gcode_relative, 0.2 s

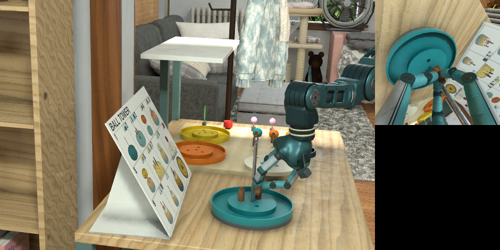R 485 459 93, 58 -9 -81, 80 -10 59, 9, tips 0 -7 148, 14 8 151, -13 8 151. Base. Camera 431 1729 585, 18 -95 -27, -98 -20 3

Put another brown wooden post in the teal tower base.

G91 G1 X0.0 Y0.1 Z-7.4 A0.0 B0.0 C0.0 S0.0
